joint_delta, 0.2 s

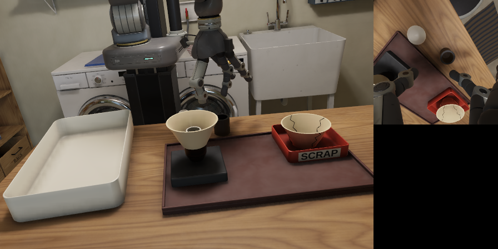R joints -16 31 34 107 -38 57 -101, 440 359 144, 0 0 -100, -84 55 0, 68, tips 0 -50 176, 30 124 157, 0 41 178, -30 125 157. Torso joints 790. Camera 1251 458 440, -88 -21 -42, -17 98 -11

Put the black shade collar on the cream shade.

R476513496539494446548494t500502500i500498503m500494499r500499501
